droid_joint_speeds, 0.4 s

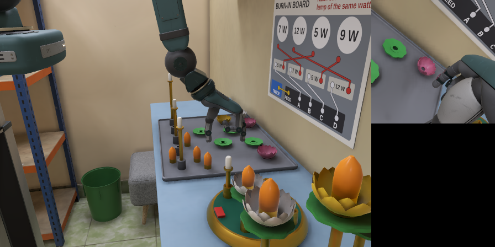R joints 9 56 114 -27 0, 569 -62 882, 0 0 -100, 99 -15 0, 50, tips 15 2 125, 15 92 126, 6 43 74. Torso joints 790. Base. Camera 371 -736 1193, 12 92 -36, 99 -15 -3

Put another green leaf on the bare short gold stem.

[-0.39, 0.24, -0.27, 0.03, 0.00, 0.48, 0.000, 0.000, 0.000, 0.000, 0.000, 0.000, 0.000, 0.000, 0.000, 0.000, 0.000, 0.000, 0.000]
